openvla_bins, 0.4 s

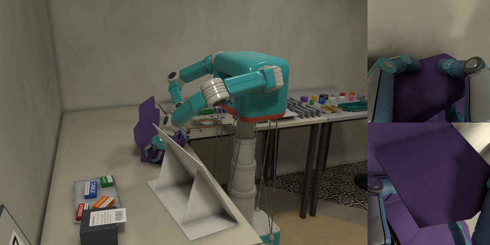R -77 91 1746, -29 78 -55, -19 -61 -77, 64, tips 0 -38 120, 94 0 110, 0 40 123, -90 0 114. L -157 163 1571, -49 75 43, -78 -16 -60, 22, tips 0 24 121, 24 0 121, 0 -12 119, -10 0 120. Base. Camera 1538, -1 -94 -34

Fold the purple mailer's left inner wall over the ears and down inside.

128 128 128 128 128 128 169 128 128 128 128 128 128 128 128 128 128 128 128 126 125 127 136 118 150 39 128 128 128 127 128 128 128 128 128 128 128 128 128 128 128
